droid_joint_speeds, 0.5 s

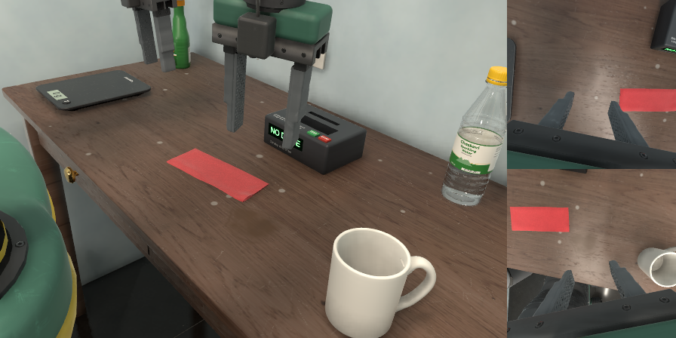R joints -1 9 -3 122 7 46 -20, 416 -193 180, 6 7 -100, 22 -97 -6, 60. L joints 1 36 5 87 2 54 -12, 565 159 149, 5 -7 -100, -23 -97 6, 59. Torso joints 578. Base. Camera 32 -472 405, 69 52 -51, 62 -78 4

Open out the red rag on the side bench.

[0.19, 0.18, 0.18, -0.04, 0.36, -0.19, -0.92, 0.74, 0.25, -0.05, 0.31, 0.28, 0.11, -0.32, -0.74, 0.75, 0.000, 0.000, 0.000, 0.000]
